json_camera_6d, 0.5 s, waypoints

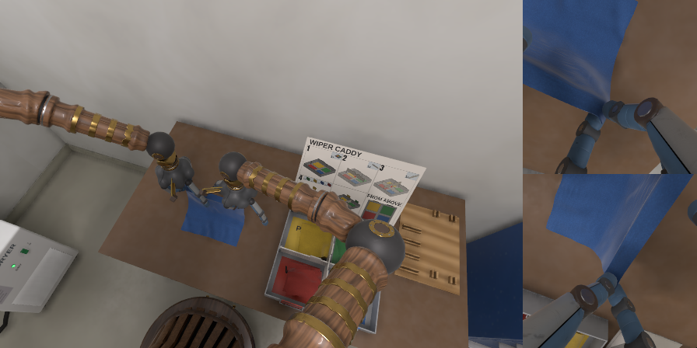R -80 114 1026, 0 48 88, 59 -71 39, 0, tips 0 -2 180, 116 0 177, -5 11 183, -115 0 177. L -298 51 1060, -1 47 88, -59 71 -39, 0, tips 0 2 175, 115 0 177, 6 -11 180, -116 0 177. Base. Camera 1090, 0 -48 -88
{"right": {"position": [-0.080, 0.114, 1.026], "rotation": [-0.810, -0.516, 0.279, 0.587, -0.709, 0.391], "gripper": 0.000, "thumb": [0.000, -0.002, 0.180], "index": [0.116, 0.000, 0.177], "middle": [-0.005, 0.011, 0.183], "ring": [-0.115, 0.000, 0.177]}, "left": {"position": [-0.298, 0.051, 1.060], "rotation": [0.810, 0.520, -0.272, -0.586, 0.711, -0.389], "gripper": 0.000, "thumb": [0.000, 0.002, 0.175], "index": [0.115, 0.000, 0.177], "middle": [0.006, -0.011, 0.180], "ring": [-0.116, 0.000, 0.177]}, "base": [0.000, 0.000, 0.000]}

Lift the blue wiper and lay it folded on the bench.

{"right": {"position": [-0.074, 0.106, 1.046], "rotation": [-0.810, -0.517, 0.278, 0.587, -0.711, 0.386], "gripper": 0.000, "thumb": [0.000, 0.030, 0.157], "index": [0.116, 0.000, 0.177], "middle": [0.000, -0.039, 0.141], "ring": [-0.115, 0.000, 0.177]}, "left": {"position": [-0.292, 0.043, 1.079], "rotation": [0.810, 0.520, -0.270, -0.586, 0.713, -0.386], "gripper": 0.000, "thumb": [0.000, -0.021, 0.158], "index": [0.115, 0.000, 0.177], "middle": [0.000, 0.033, 0.143], "ring": [-0.116, 0.000, 0.177]}, "base": [0.000, 0.000, 0.000]}
